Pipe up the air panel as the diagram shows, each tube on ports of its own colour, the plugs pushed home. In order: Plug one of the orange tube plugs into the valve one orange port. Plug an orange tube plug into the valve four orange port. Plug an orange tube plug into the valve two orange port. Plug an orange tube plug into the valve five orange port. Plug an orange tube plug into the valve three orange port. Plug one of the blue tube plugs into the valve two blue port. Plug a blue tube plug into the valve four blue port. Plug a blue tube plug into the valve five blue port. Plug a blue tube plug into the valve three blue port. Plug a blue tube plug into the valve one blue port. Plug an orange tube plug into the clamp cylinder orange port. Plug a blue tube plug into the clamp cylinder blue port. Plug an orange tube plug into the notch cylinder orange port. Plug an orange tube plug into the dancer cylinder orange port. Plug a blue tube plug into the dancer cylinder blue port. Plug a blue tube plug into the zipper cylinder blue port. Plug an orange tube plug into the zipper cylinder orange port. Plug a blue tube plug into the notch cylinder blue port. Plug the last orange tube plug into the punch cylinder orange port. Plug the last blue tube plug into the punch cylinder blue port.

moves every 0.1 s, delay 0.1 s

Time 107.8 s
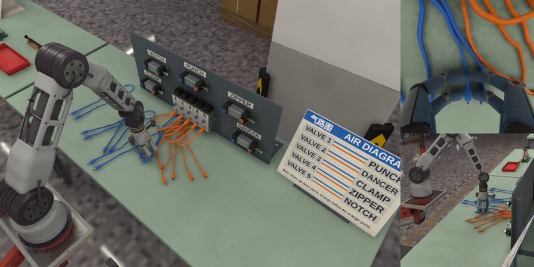C548 R436770470510599491574486434015t518485631i518515631m482515631r482484631e402626435

R495500504501505505500
R495501505502507508500
R495501504502507510500
R496501503503505509500
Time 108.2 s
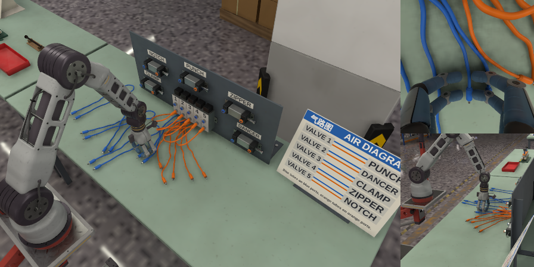C548 R433770471499600492568495427015t518485631i518515631m482515630r482484631e404628435

R499502501502503506500
R502503499
hold
hold
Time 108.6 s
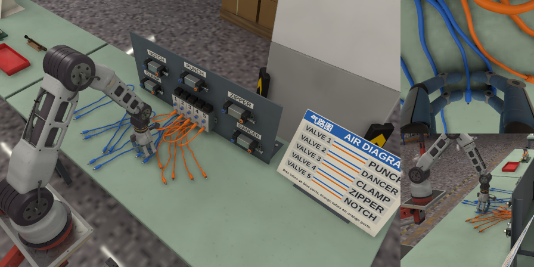C548 R433771471493600494566500425014t518485631i518515630m482515630r482484631e406629435

R500501499
Ri500501500
Rt501500500
R500501500
